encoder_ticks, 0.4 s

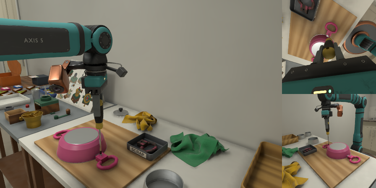R joints -18 -7 98 0 89 -124, 555 162 203, 1 0 -100, -61 -79 0, 31. Camera 308 -393 440, 58 76 -29, 80 -60 2
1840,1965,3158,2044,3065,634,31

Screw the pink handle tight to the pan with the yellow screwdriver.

1839,1967,3159,2042,3067,1151,22
